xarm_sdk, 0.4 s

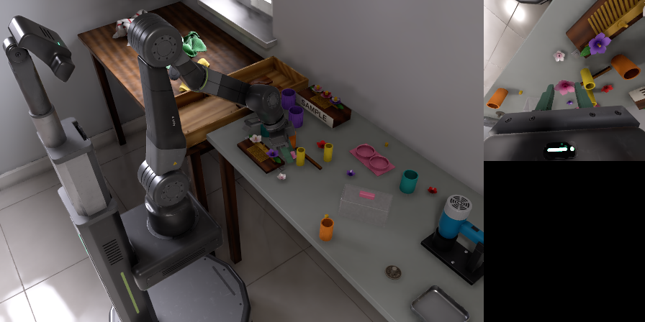R 440 -114 103, 27 -22 -94, 62 79 -1, 40. Base. Camera -240 -916 1068, 39 62 -69, 82 -57 -5
arm.set_servo_cartesian([439.8, -113.5, 103.1, -179.6, 20.1, 142.1])
arm.set_gripper_position(312)
base.move(0.0, 0.0, 0.0)

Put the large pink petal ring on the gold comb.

arm.set_servo_cartesian([441.4, -14.0, 94.6, -179.8, 19.6, 130.3])
arm.set_gripper_position(275)
base.move(-0.1, -0.2, 0.0)
